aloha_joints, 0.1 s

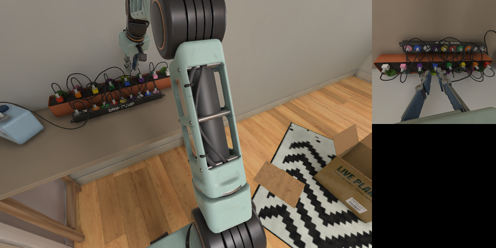R joints 6 31 5 72 10 47 -27, 732 15 994, 51 16 -85, -32 95 -2, 20. Torso joints 209. Base. Camera -8 100 1347, 63 -30 -71, -43 -90 0
[0.112, 0.537, 0.093, 1.260, 0.181, 0.827, -0.467, 0.15, 0.209, 0.000, 0.000, 0.000]

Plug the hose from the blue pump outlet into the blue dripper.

[0.249, 0.516, 0.178, 1.385, 0.263, 0.786, -0.706, 0.15, 0.209, 0.000, 0.000, 0.000]
